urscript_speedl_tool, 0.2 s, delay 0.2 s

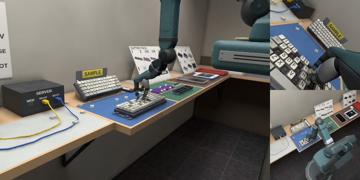R 43 267 915, 2 100 4, -84 0 55, 5, tips 15 32 125, 15 60 126, 6 44 72. Camera 1138, 1 25 97, 100 -6 0

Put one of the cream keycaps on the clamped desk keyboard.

speedl(in_tool([0.000, 0.000, 0.000, 0.00, 0.00, 0.00]), a=5)
rq_move(224)
set_thumb([0.000, -0.010, 0.000])
set_index([0.000, 0.008, 0.000])
set_middle([0.000, 0.000, 0.000])
